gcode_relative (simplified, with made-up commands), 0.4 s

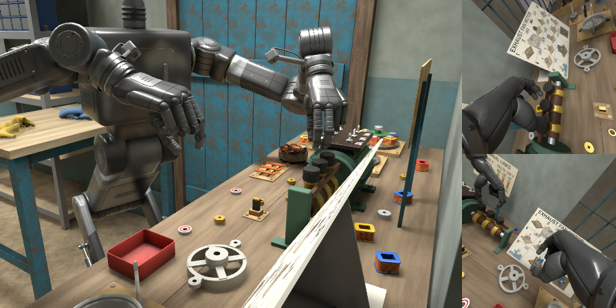R 513 -152 240, 19 28 -94, 82 48 31, 15, tips 15 26 124, 15 68 125, 6 43 74, -10 41 66, -21 39 60. L 541 156 200, 0 0 -100, -83 56 0, 44, tips 15 -18 124, 24 -77 125, 6 -76 125, -10 -40 66, -21 -39 60. Camera 1002 -451 414, -74 60 -32, 63 78 1

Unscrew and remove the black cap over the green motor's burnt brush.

T1 G91 G1 X0.0 Y0.0 Z0.0 A0.0 B0.0 C0.0 S15.3
T2 G91 G1 X8.8 Y-1.6 Z-11.2 A0.0 B0.0 C0.0 S35.1
T2 M100 (thumb) -0.1 -3.4 0.0
T2 M100 (index) 0.2 1.1 0.2
T2 M100 (middle) 0.1 1.4 0.2
T2 M100 (ring) 0.1 0.0 -0.2
T2 M100 (little) -0.3 0.0 -1.1
